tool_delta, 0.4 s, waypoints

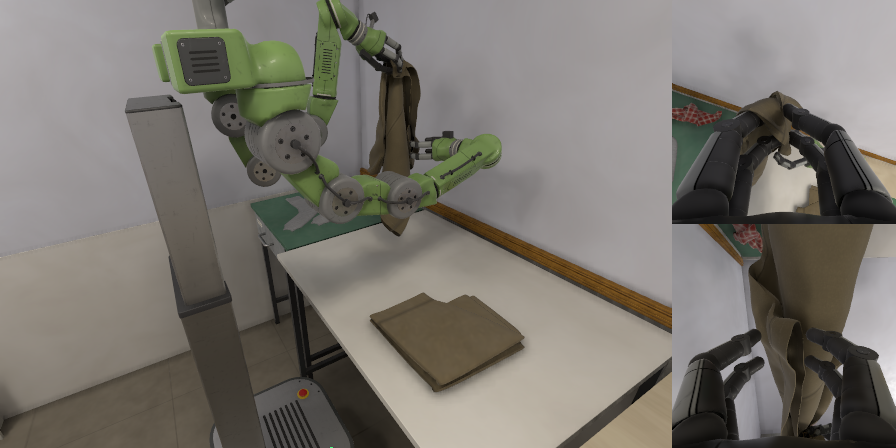R 263 301 1144, -49 14 86, -87 0 -50, 50, tips 18 -33 147, 18 33 147, -18 33 147, -18 -33 146. L 182 48 1167, 75 54 39, 60 -29 -75, 0, tips 19 4 147, 18 -12 147, -18 -5 147, -18 10 148. Base. Camera 684, -3 44 90, 100 6 0

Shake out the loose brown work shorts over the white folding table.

R499500504500500500501t500500500i500500500m500500500r500500500 L500500499500500500499t499472482i500540474m500538473r500460472 B500500500
